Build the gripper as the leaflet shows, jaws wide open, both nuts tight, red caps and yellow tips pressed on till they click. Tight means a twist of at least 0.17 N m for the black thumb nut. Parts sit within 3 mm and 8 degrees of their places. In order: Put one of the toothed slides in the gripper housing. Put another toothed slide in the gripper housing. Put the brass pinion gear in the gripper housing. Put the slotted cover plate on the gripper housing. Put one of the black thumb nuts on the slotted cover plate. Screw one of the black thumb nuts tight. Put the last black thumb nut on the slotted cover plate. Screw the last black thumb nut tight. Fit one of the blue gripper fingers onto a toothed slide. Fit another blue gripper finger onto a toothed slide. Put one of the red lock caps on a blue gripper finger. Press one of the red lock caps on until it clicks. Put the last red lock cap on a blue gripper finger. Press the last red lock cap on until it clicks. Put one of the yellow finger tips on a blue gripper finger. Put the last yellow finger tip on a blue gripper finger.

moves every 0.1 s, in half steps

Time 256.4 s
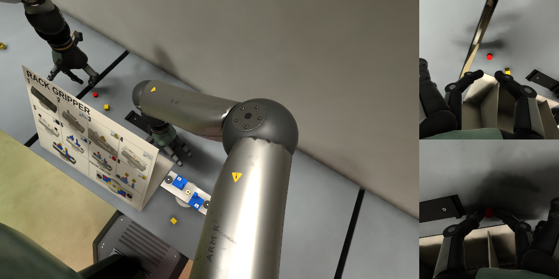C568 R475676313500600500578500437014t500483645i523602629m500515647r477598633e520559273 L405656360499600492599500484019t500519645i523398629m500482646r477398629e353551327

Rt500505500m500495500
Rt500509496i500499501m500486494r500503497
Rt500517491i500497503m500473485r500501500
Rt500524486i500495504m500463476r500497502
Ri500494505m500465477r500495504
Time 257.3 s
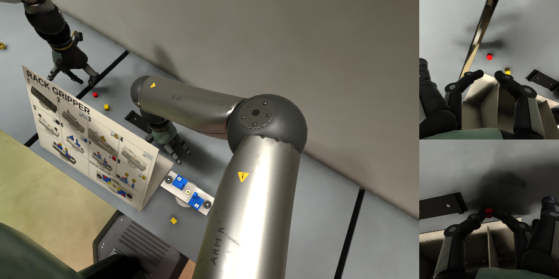C568 R475669313500600500578500437009t500486644i523592637m500512646r477589640e521554272 L405656360499600492599500484019t500519645i523398629m500482646r477398629e353551327

R527394490498518501500t500523488i500493504r500496502
R558404485500536500500i500493504r500495503
R585424474499556498500i500493504r500496502
R596446455497574500500i500493504r500496502
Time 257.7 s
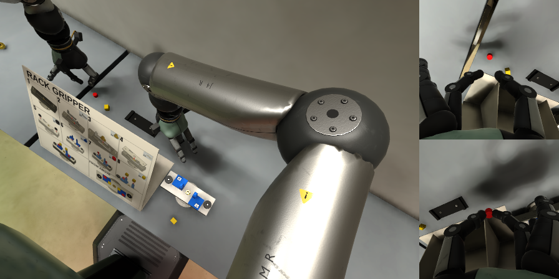C568 R484651311500600501564500423009t500486644i523585641m500512646r477585642e535542265 L405656360499600492599500484019t500519645i523398629m500482646r477398629e353551327

R591458435498584501500i500494503
R571462411500588500500r500497501e590490427
R545462392499588498500e574486428
R522462382499584498500r500497501e553468434
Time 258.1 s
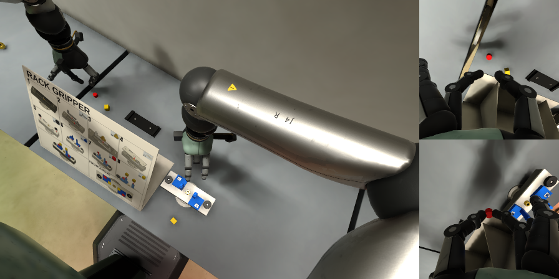C568 R503641293499600500498500400009t500486644i523578645m500512646r477581644e555539249 L406656360499600492599500484019t500519645i523398629m500482646r477398629e352551327

R510466378499580498500r500497501e541462438
R505472375497578500500
R504484380497574500500
R505524405497560500500
